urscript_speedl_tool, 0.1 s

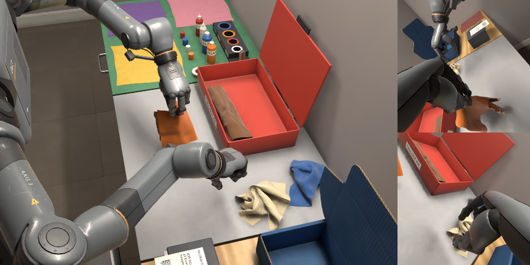R 75 851 661, 7 100 6, 72 -9 69, 20, tips 17 21 124, 26 72 125, 6 44 75, -13 40 67. L -66 818 874, 4 100 -8, -48 8 87, 0, tips 16 -36 124, 24 -51 125, 6 -50 124, -14 -43 56. Base. Camera 971, 0 72 69, 100 -1 0

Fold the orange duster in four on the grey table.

speedl(in_tool([0.000, 0.000, 0.000, 0.00, 0.00, 0.00]), a=5) # right
rq_move(202) # right
set_thumb([0.000, 0.000, 0.000]) # right
set_index([0.000, 0.000, 0.000]) # right
set_middle([0.000, 0.000, 0.000]) # right
set_ring([0.000, 0.000, 0.000]) # right
speedl(in_tool([0.014, -0.035, 0.037, 0.17, 0.04, 0.47]), a=5) # left
rq_move(255) # left
set_thumb([0.000, 0.000, 0.000]) # left
set_index([0.000, 0.000, 0.000]) # left
set_middle([0.000, 0.000, 0.000]) # left
set_ring([0.000, 0.000, 0.000]) # left
set_base([0.000, 0.000, 0.00])
